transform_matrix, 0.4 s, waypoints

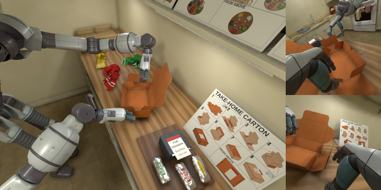R 677 -165 940, 20 33 -92, 98 -8 19, 84, tips 21 6 153, 30 110 155, 6 110 154. L 805 169 973, -12 0 -99, 0 100 0, 34, tips 21 -31 153, 30 -85 154, 6 -85 154. Base. Camera 748 -696 1659, 5 71 -70, 100 -6 2
right matrix: 0.010 0.979 0.204 0.677 0.942 -0.077 0.326 -0.165 0.335 0.189 -0.923 0.940; gripper: 0.084; thumb: 0.021 0.006 0.153; index: 0.030 0.110 0.155; middle: 0.006 0.110 0.154
left matrix: -0.993 0.000 -0.118 0.805 0.000 1.000 -0.004 0.169 0.118 -0.004 -0.993 0.973; gripper: 0.034; thumb: 0.021 -0.031 0.153; index: 0.030 -0.085 0.154; middle: 0.006 -0.085 0.154
base: 0.000 0.000 0.000

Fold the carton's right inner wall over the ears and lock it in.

right matrix: 0.010 0.979 0.203 0.678 0.942 -0.077 0.325 -0.165 0.334 0.188 -0.923 0.939; index: 0.030 0.109 0.155; middle: 0.006 0.112 0.154
left matrix: -0.993 0.000 -0.119 0.806 0.001 1.000 -0.004 0.170 0.119 -0.004 -0.993 0.925; gripper: 0.017; thumb: 0.021 -0.039 0.153; index: 0.030 -0.075 0.154; middle: 0.006 -0.075 0.154
